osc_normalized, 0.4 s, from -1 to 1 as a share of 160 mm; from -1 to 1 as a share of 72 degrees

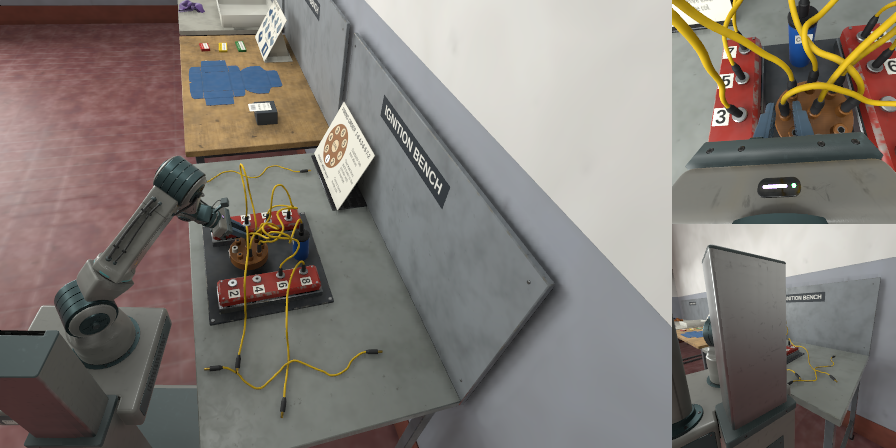R 502 -308 128, 19 -73 -66, -97 -25 -1, 24. Base. Camera -518 -511 1210, 70 -8 -71, -3 -100 9

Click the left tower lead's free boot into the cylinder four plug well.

[-0.041, 0.147, 0.173, 0.001, 0.000, -0.007, 0.56, 0.000, 0.000, 0.000]
